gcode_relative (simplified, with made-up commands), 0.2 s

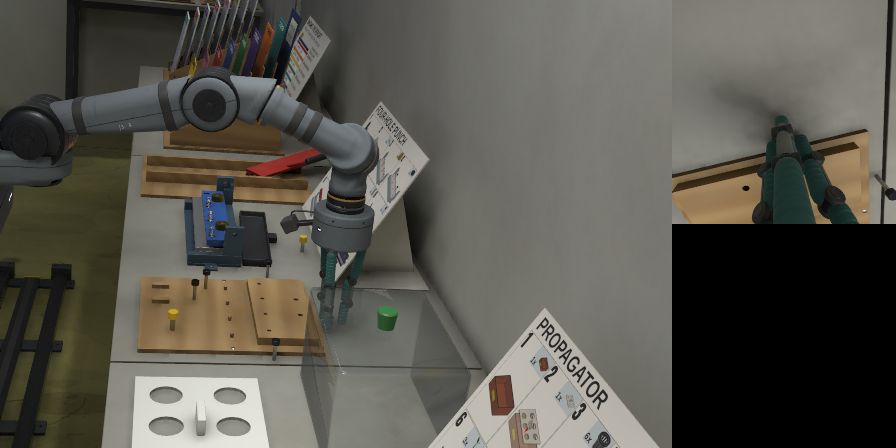R 711 -73 15, 0 0 -100, 50 -87 0, 23. Base. Camera 392 -1521 742, 19 92 -35, 98 -16 12

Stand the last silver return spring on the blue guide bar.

G91 G1 X0.0 Y0.0 Z0.0 A0.5 B0.0 C0.0 S7.2
